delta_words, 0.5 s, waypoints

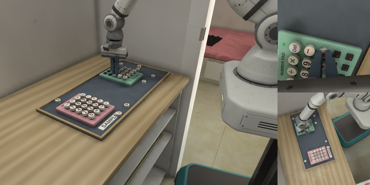R -92 430 910, 0 100 0, -98 0 19, 6. Base. Camera 482, 2 51 86, 100 -4 0

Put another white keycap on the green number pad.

R right 41 up 24 away 46 cw 4 tipright 1 open 24 B500500500
